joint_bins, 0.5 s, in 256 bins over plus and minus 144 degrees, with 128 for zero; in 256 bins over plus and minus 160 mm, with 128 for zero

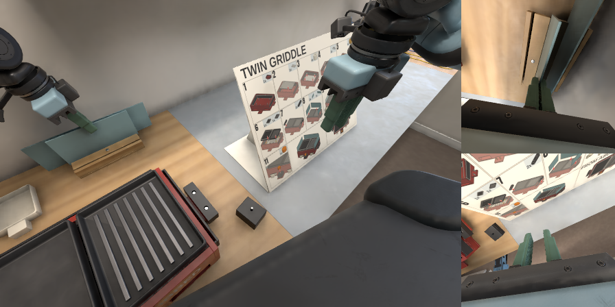R joints 128 73 -71 129 110 -109 -120, 359 -327 193, 1 0 -100, 0 -100 0, 21. L joints 122 22 -86 56 99 -84 -40, 671 144 105, 7 -25 -97, 97 26 0, 2. Torso joints 380. Base. Head -25 50. Camera 194 -32 427, 58 -27 -77, -42 -91 0

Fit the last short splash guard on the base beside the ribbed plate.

128 128 128 128 128 128 128 48 134 137 128 149 129 127 152 0 128 128 128 128 128 128
